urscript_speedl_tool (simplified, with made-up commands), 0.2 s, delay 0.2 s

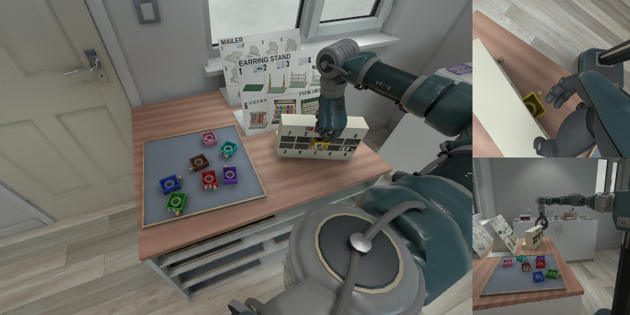R 274 423 517, -5 86 51, 34 50 -80, 51, tips 15 14 124, 24 80 125, 6 80 125, -10 40 66, -21 39 60. Base. Head -50 48. Camera 1422, 0 74 67, 100 0 0

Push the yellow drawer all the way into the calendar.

speedl(in_tool([0.012, 0.007, 0.036, 0.19, 0.19, 0.61]), a=5)
rq_move(120)
set_thumb([0.000, 0.000, 0.000])
set_index([0.000, 0.000, 0.000])
set_middle([0.000, 0.000, 0.000])
set_ring([0.000, 0.000, 0.000])
set_little([0.000, 0.000, 0.000])
set_base([0.000, 0.000, 0.00])
set_head([0.00, 0.00])
